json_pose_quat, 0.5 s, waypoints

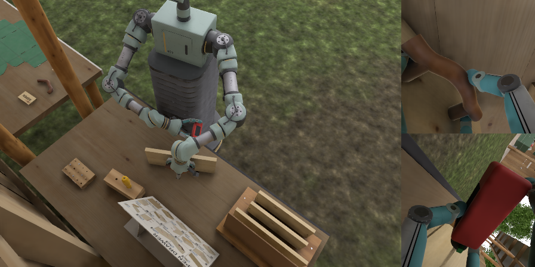R 361 213 827, -25 87 -43, -11 42 90, 80, tips 0 -9 144, 62 41 148, -46 38 151. L 597 242 841, 3 -9 -99, 95 30 0, 84, tips 0 4 144, 61 -35 147, -63 -41 147. Base. Camera 1077 547 2141, -48 -20 -86, -41 91 2
{"right": {"position": [0.361, 0.213, 0.827], "rotation": [0.077, 0.115, -0.839, -0.527], "gripper": 0.080, "thumb": [0.000, -0.009, 0.144], "index": [0.062, 0.041, 0.148], "middle": [-0.046, 0.038, 0.151]}, "left": {"position": [0.597, 0.242, 0.841], "rotation": [0.042, 0.591, 0.805, -0.028], "gripper": 0.084, "thumb": [0.000, 0.004, 0.144], "index": [0.061, -0.035, 0.147], "middle": [-0.063, -0.041, 0.147]}, "base": [0.000, 0.000, 0.000]}

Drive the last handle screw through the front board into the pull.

{"right": {"position": [0.369, 0.213, 0.828], "rotation": [0.069, 0.110, -0.838, -0.530], "gripper": 0.065, "thumb": [0.000, 0.023, 0.117], "index": [0.038, 0.016, 0.152], "middle": [-0.028, 0.010, 0.150]}, "left": {"position": [0.592, 0.240, 0.840], "rotation": [0.042, 0.580, 0.813, -0.029], "gripper": 0.069, "thumb": [0.000, -0.025, 0.121], "index": [0.030, -0.018, 0.149], "middle": [-0.035, -0.018, 0.151]}}
